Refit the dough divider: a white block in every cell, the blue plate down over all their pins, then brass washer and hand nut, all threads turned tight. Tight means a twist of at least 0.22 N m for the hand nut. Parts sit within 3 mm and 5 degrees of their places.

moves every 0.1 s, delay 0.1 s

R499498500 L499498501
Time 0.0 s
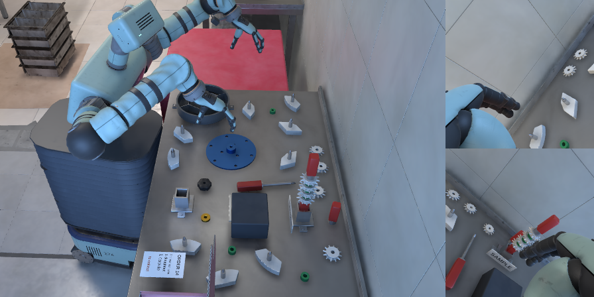C544 R501699479500600500598500479081t513490603i518589604m503590605e424675436 L527697579500600500402500521080t513510603i518411604m503410605e494688649

R499499501
R498501504503500500500 L499499500
R498503510507500501500
R497506515511500502500
R496508521515501503500e502501500
R494509527520502505500e501500500
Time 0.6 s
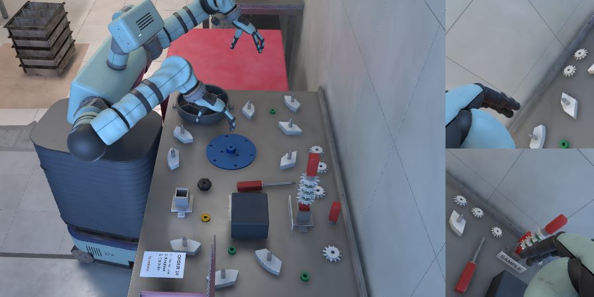C544 R501701483498599510598504479081t513490603i518589604m503590605e424676436 L527698579500600500402500521080t513510603i518411604m503410605e494688649

R492508532525504507500e502503499
R491506537530506509500e502505498
R490503540535508512500e502505498
R489497542539511516500e502505498
R489490543543515520500e502506497
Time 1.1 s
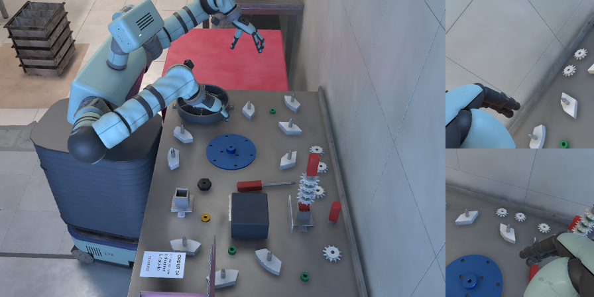C544 R496705503487581557593530478081t513490603i518589604m503590605e424678435 L527698579500600500402500521080t513510603i518411604m503410605e494688649

R493482541547519524500e502507497
R499474536550522529500e503506498
R508467528552525535500e506506499
R517463520553528542500e508504500
R525463510555530547500e509503501
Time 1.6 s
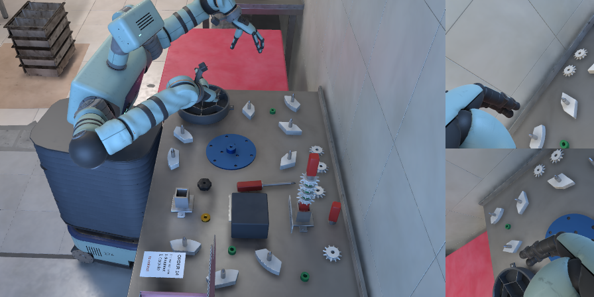C544 R496692525499500600557582501081t513490603i518589604m503590605e425680434 L527698579500600500402500521080t513510603i518411604m503410605e494688649

R532468500556530551500e511502502
R537478491556530555500
R538492484556529557500
R535507480556529558500
R530521478554529558500
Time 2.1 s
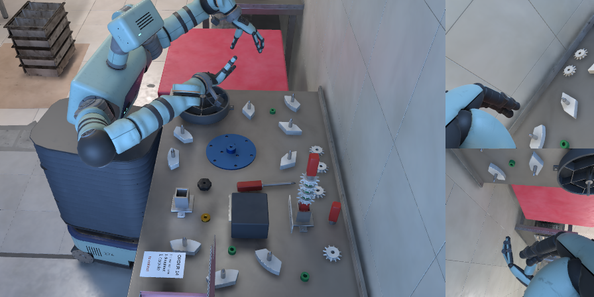C544 R517677522579457543493563577081t513490603i518589604m503590605e430680436 L527698579500600500402500521080t513510603i518411604m503410605e494688649

R522532479552529555500
R512541482549530553500
R502545485544530550500
R493546489538531546500
R486544493533530542500
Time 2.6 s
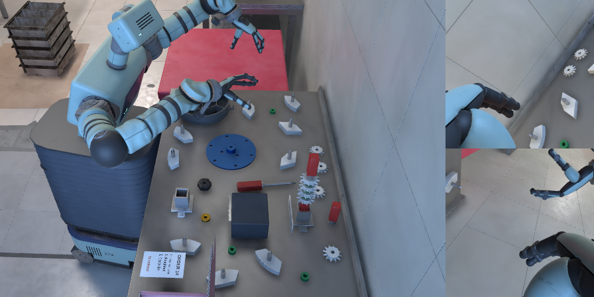C544 R528699509588546487528475593081t513490603i518589604m503590605e436682437 L527698579500600500402500521080t513510603i518411604m503410605e494688649

R482539496528529538500
R479534497522527534500e510502504
R477528499517524529500e510505503
R478522500513521524500e509504503
R481517500510518520500e507501503
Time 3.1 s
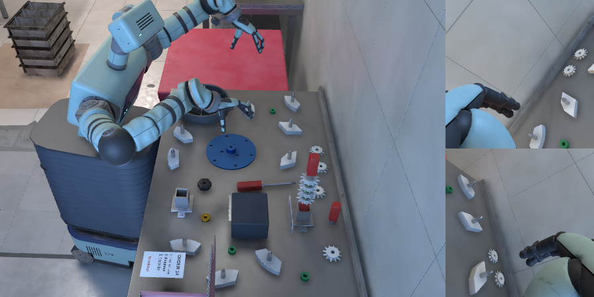C544 R516723507528596491586479547081t513490603i518589604m503590605e441683439 L527698579500600500402500521080t513510603i518411604m503410605e494688649

R484512500507514516500e505499503
R487508501504510511500e505501502
R492504501502506506500
R497500500501502503500
hold
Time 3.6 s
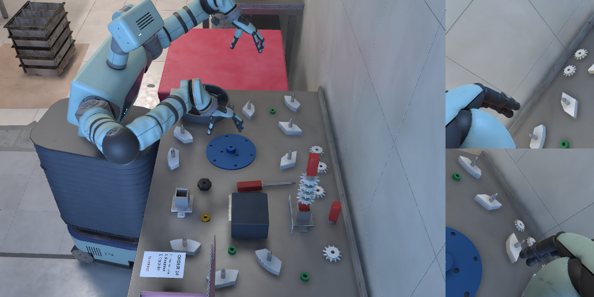C544 R508730507501600500597499523081t513490603i518589604m503590605e442683440 L527698579500600500402500521080t513510603i518411604m503410605e494688649

hold
hold
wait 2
R498497501
hold
hold
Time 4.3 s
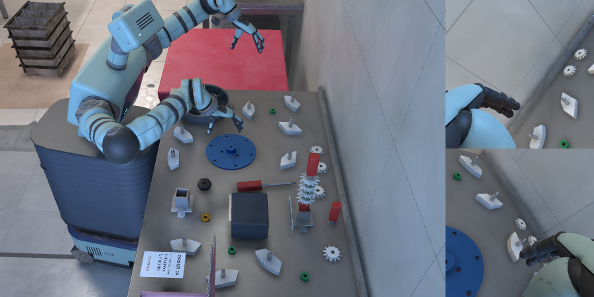C544 R507729507500600500597500523081t513490603i518589604m503590605e442683440 L527698579500600500402500521080t513510603i518411604m503410605e494688649

hold
R501499492500504500500t500504501i500496501m500496500 L503504502500503500500t500496501i500504501m500504500
R504500484500508500500t500510501i500490501m500490500 L509510504500507500500t500490501i500510501m500510500
R508502475500512500500t500511501i500488501m500488500 L516517506500512500500t500489501i500512501m500512500
R510503468500516500500t500513500i500488500m500488500 L521523508500515500500t500487500i500512500m500512500
R511502464500518499500t500511500i500489500m500488500 L524526509500517499500t500489500i500511500m500512500
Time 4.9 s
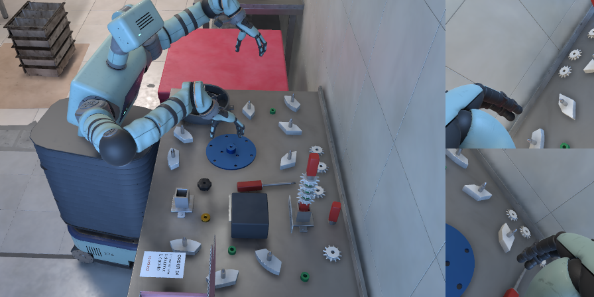C544 R510730500500600500599500512070t513498605i518580606m503581605e440683439 L531702580499600500405499531070t513502605i518420606m503419605e495695651

R512501462499518499500t500512500i500489500m500488500 L525527509500517499500t500489500i500511500m500512500
R511502461499518500500t500502500i500497500m500495500 L525527509500518500500t500498500i500503500m500505500e505540499
R511503462499518500500t500510500i500496500m500498500 L525528509500518500500t500490500i500504500
R512503462500519500500t500501500m500498500 L525528509500518499500t500499500m500502500
R512502462500519500500t500504500i500495500m500495500 L525527509500518499500t500496500i500505500m500505500
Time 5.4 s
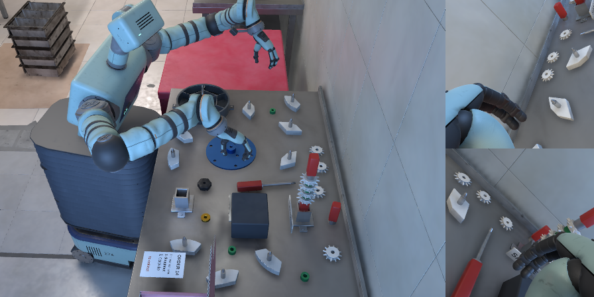C544 R517732479500600500597500477046t513510605i518568606m503569605e436685436 L546718585499600500421500561046t513490605i518432606m504431605e497715653

R512502462499518499500t500504499m500497499 L525527509500518500500t500498500
R512503462499518499500t501516497i500489498m500494499 L525527509501518499500t500489498i500507499m500503499
R511503462499519500500t500501500i500498500m500499500 L525527508501518499500t500499500i500501500m500501500
R511502462499519500500i500501500 L525527509500517499500t499500500
R512502462499518499500t499493501m500501501 L525527509500517499500
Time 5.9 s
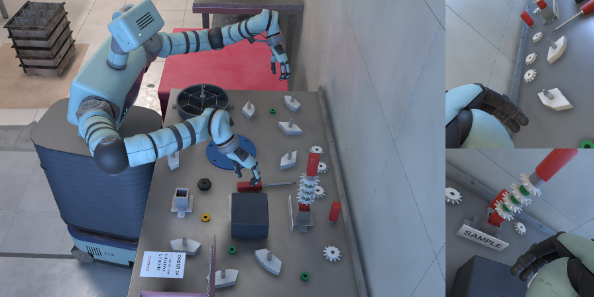C544 R524735458500600500583501444027t513522603i518559605m504563605e437687436 L561734590499600500446500584031t513482604i518439605m504436605e499727647

R512502463499518499500e513501506 L524527509501518499500t500502500
R512502463500518500500t500499500 L523525508501517499500t500501500
R512502462500518500500 L521522507500516499500
R512503462499518499500 L516517506500512499500
R512503463499518499500 L510510504501508499500
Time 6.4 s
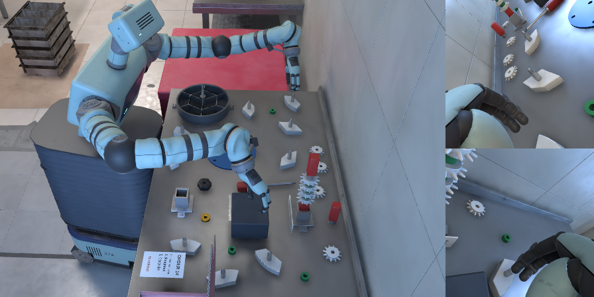C544 R531737436499600501559501419036t513515604i518563605m504564606e443688438 L574750595499600499476501597036t512485604i518437606m504436605e504728634

R511504463499519500500 L503503502
R511509464499518500500
R510520470499515499500
R507530478499511499500
R504529489499506499500
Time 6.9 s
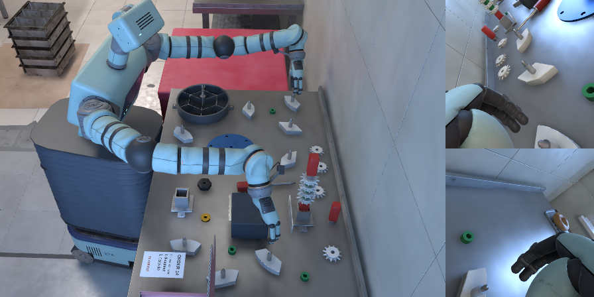C544 R538743416499600500528501404036t513515604i518563605m504564606e455695444 L578753596500600500483500599036t512485604i518437606m504436605e506725629

R501521497
R498510501
hold
hold
R499498501
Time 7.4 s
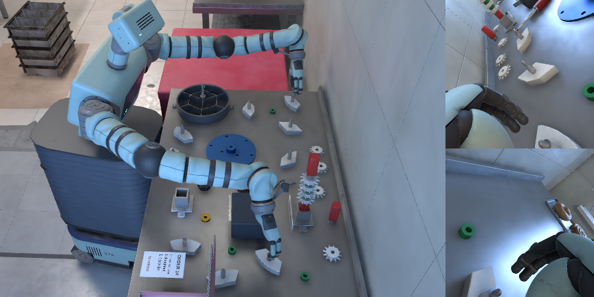C544 R539753413500600500523500403036t513515604i518563605m504564606e458700445 L578753596500600500483500599036t512485604i518437606m504436605e506725629

hold
hold
L497497500
L495496500
hold
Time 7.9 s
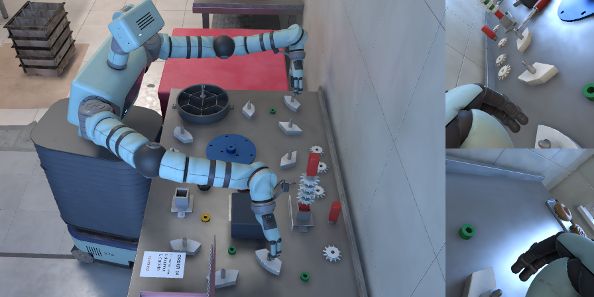C544 R539753413500600500523500403036t513515604i518563605m504564606e458700445 L578753596500600500483500599036t512485604i518437606m504436605e506725629

R498498502
hold
hold
R498507499t500502500i500498500m500497500 L498505500t500498500i500503500m500502500
R499516498t500505500i500495500m500494500 L498511500t500495500i500506500m500505500
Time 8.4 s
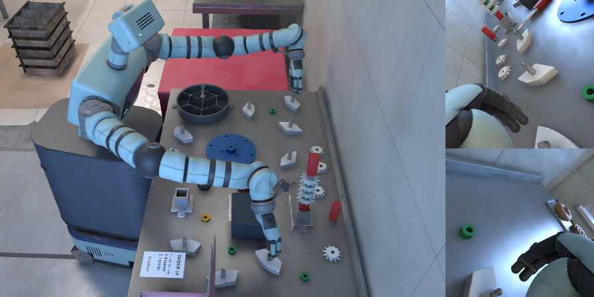C544 R539753413500600500523500403036t513515604i518563605m504564606e458700445 L577753596500600500483500599036t512485604i518437606m504436605e506725629

R500519499501499500500e508510505 L498516500m500505500
R499518501t500505500i500495500m500494500 L498517500t500495500i500506500m500505500
R498512501500500500500t500504500i500495500m500494500 L497514500t500496500i500506500m500505500
R497507501t500504500i500495500m500494500 L497509500t500496500i500506500m500505500
Rt500504500i500495500m500494500 L497506500t500496500i500506500m500505500
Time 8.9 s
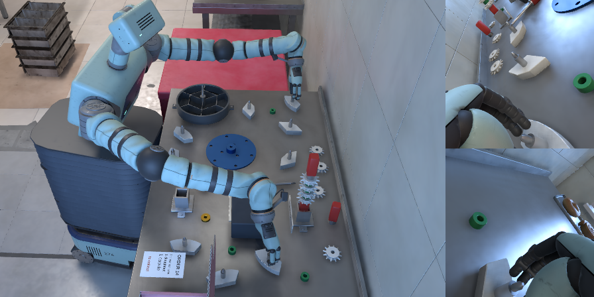C544 R540763412500600500524500403024t513521604i518557605m504556606e460704446 L577761595500600500483500599023t513480604i518444606m504442605e505730630

Rt500504500i500495500m500494500 L497504500t500496500i500506500m500505500
Rt500504500i500495500m500494500 Lt500496500i500506500m500505500
Rt500504500i500495500m500494500 L498499501t500495500i500507500m500505500
Rt500504500i500494500m500494500 Lt500495500i500507499m500505500
Rt500501500i500498500 Lt500500499i500502499m500505500
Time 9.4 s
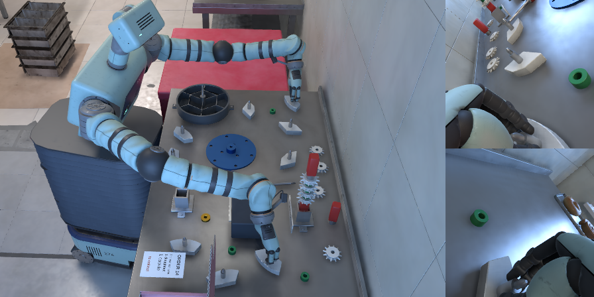C544 R539764412500600500524500403010t513526605i518550606m504547606e460704446 L577764596500600500483500599011t513474605i518452606m504450605e505731629

Rt500504499i500497499m500499499 Lm500505500
Rt501509497i500495497m500499498 Lt501495499i500505499m500501499
R499497500t501512496i499494497m500498498 L497497500t501489498i499507498
R499489500 L491493500500498499500t501488498i499508498m500500499
R498478501t501511497i499492498m500496499 L482488501500494499500m500502499
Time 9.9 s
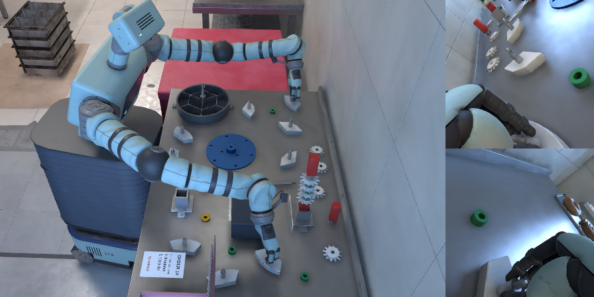C544 R540764412500600500524500403007t513528604i518549605m503545605e460704446 L577764596500600500483500599008t513474605i518455606m504453605e505731630

R497465504500499500500i500491497 L472481503499490500500m500503498
R497455507500498500500 L465476503499488500500t501490497i499509497m500504498
R497454516499493500500 L463474503499487500500t501488496i499510496
R496459525499489500500 L464476502499487501500
R495471532500485500500 L472482501499490501500e490500519
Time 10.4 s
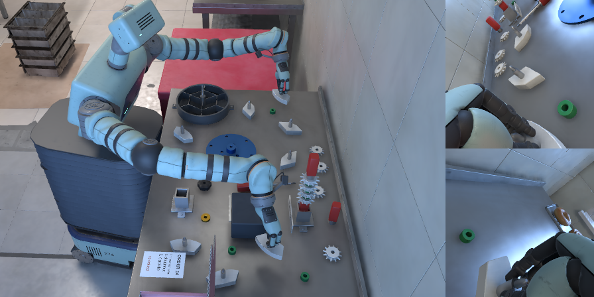C544 R539746416500600500529500404006t513528604i518548605m503544605e456696445 L563754596502600500465500594006t512473605i518455606m503452605e496739648

R495483535501483500500 L481488501500494501500t502488496e495500509
R496490537501483500500 L491493500500497501500i500508497
R495492538500483500500e492492498 L497496500
R495493538500482501500
R495492538501482501500
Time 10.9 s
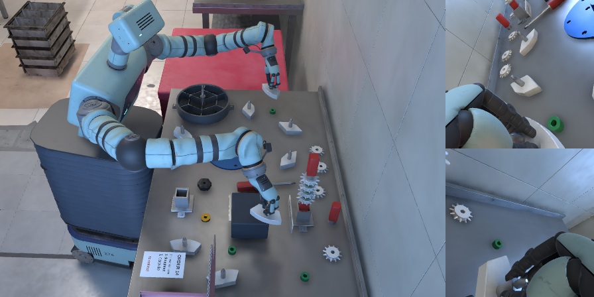C544 R537736435500600499557499418006t513528604i519548605m503544605e448689441 L554749596501600500455500589005t511472604i519456606m503452605e492738655

R495492538501482500500 Lt503489497m501506497
R495492538501482500500
R495492537501483500500
R495492537501483500500
R495493537500482500500
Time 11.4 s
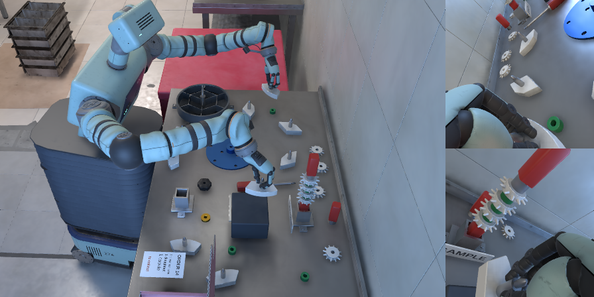C544 R535733456500600500581500441006t513528604i519548605m503544605e446687440 L554749596500600500455500590005t512472604i519457606m504452605e492738655

R495495537500482500500
R495504537501483501500
R495515534501485501500e508503504
R497528523501489500500
R498535512501494500500
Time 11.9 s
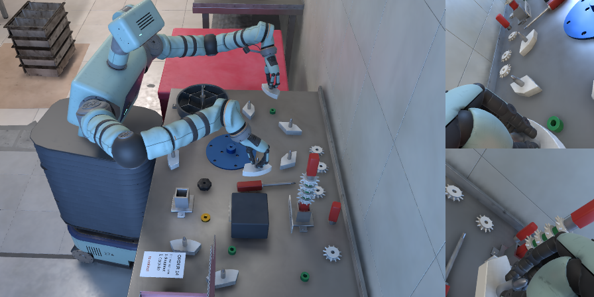C544 R532735476499600500596500470006t513528604i519548605m503544605e447687441 L554749596500600500455500590005t512472604i519457606m504452605e492738655

R498530504
R498520500
R498509500
hold
hold
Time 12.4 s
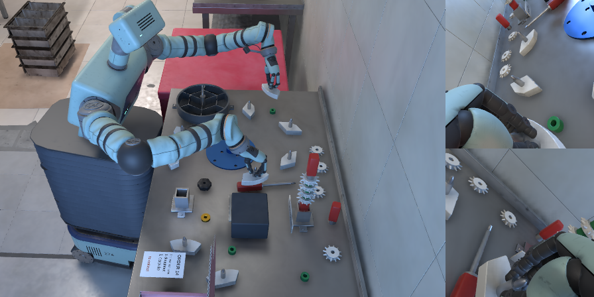C544 R532749479499600500597501476006t513528604i519548605m503544605e449692440 L554749596500600500455500590005t512472604i519457606m504452605e492738655

Ri498491497m500499499
hold
hold
R499498499 L499498500
L500498500
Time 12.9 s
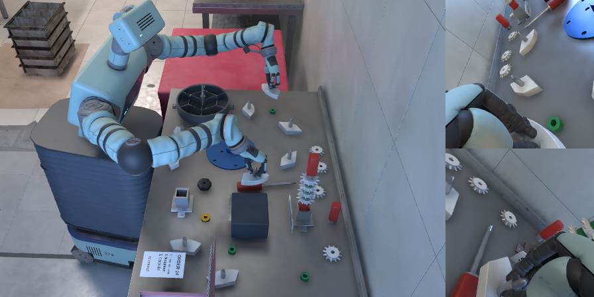C544 R532749479499600500597501475006t513528604i517549606m503544605e450693440 L554749596500600500455500590005t512472604i519457606m504452605e492738655

hold
hold
hold
R498495500500500499500 L498494500e500494500
R498486500e500500500 L498486501e498479503
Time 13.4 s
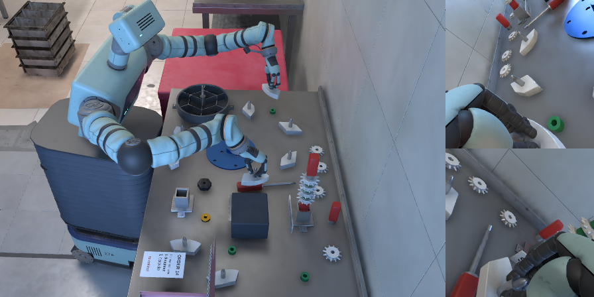C544 R532749479499600500597501475006t513528604i517549606m503544605e449693440 L554749596500600500455500590005t512472604i519457606m504452605e492738655

R497477500499500499500e499496501 L497476501500500499500e495467503
R497472500e499491503 L497471501t503489497i498507497e494463500
R497471501500500499500e499488505 L497471500499500499500e495464497
R499475500e499487505 L499474500e496468495
R500479500e500488506 L500479500e496472494
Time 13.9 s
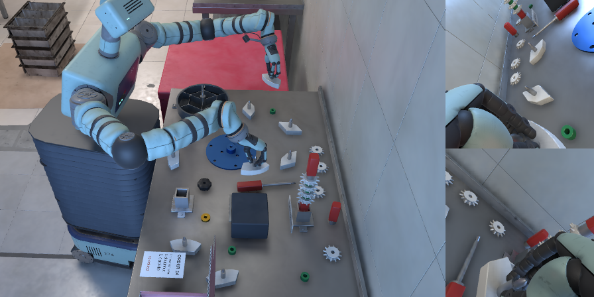C544 R532735479501600500597499476006t513528604i517549606m503544605e447688441 L554735596502600499456501590005t513472605i518457605m504452605e489721657

R500481500e500489506 L500481499e497474493
R500482500e500489506 L500481499e497475493
R499483500500500500500e500491506 L499482500500500500500e497477492
R499486499500500501500e500494507 L499486500501500501500e497479491
Re502500506 Le498485492
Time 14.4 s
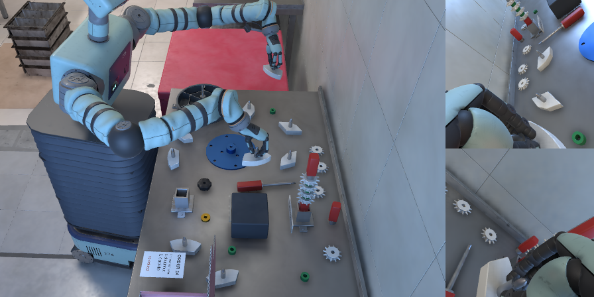C544 R532725479501600500597499476006t513528604i517549606m503544605e446681443 L554726596501600499456501590004t514472605i518457605m504452605e487706655

R500500500 L500499500
L500500500
hold
hold
hold
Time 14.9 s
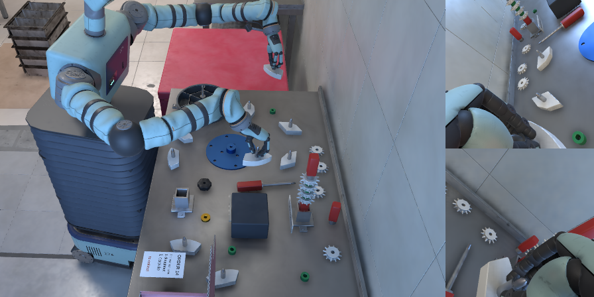C544 R533726479500600500597500475006t513528604i517549606m503544605e446681445 L555726596500600500456500590004t514472605i518457605m504452605e486702654

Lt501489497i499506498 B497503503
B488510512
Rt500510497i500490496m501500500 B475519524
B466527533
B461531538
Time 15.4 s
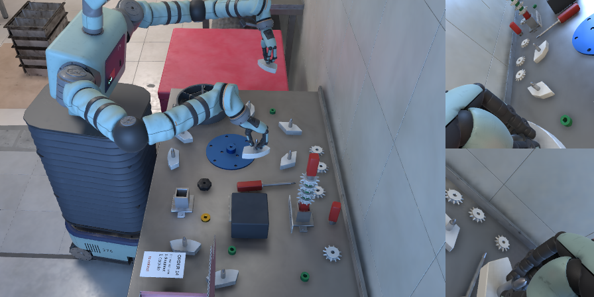C544 R532727492500600501598501480006t512528604i517549606m503545605e445680452 L547726611500600501451499587005t514472605i517457606m504452605e477702663

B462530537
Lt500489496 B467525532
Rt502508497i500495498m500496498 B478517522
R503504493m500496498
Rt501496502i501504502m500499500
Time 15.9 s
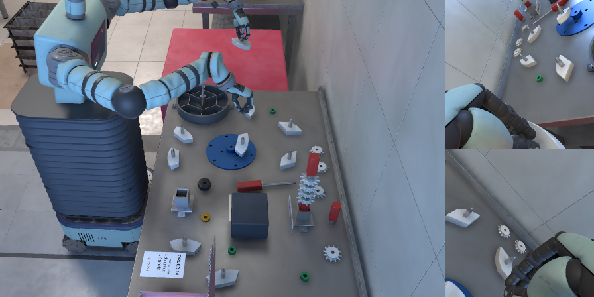C544 R523724527500600499600499492000t512535602i517542603m504543604e444681478 L525725647501600500441501581004t513472604i517457606m504452605e450702690

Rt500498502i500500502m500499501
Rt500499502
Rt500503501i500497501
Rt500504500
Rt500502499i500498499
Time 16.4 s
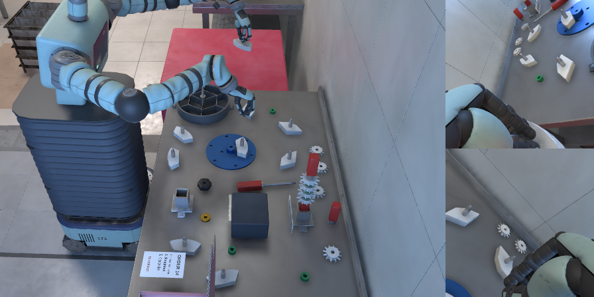C544 R524725526500600500600500492000t513533605i518544606m504542605e444680478 L526725645501600500442500581004t513472604i517457606m504452605e449702691

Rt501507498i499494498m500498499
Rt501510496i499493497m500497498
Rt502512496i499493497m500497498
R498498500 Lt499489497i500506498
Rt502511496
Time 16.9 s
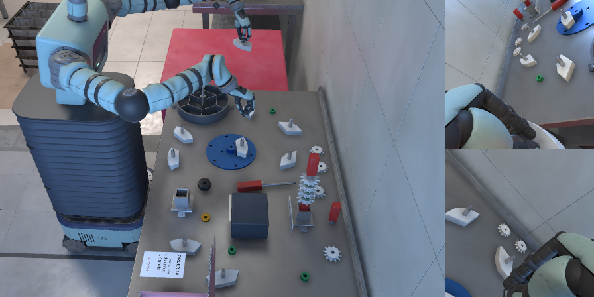C544 R524726526500600500600500492000t512535604i517541605m504541604e444680478 L527726645500600500442500581005t513472604i517457606m504452605e449702691

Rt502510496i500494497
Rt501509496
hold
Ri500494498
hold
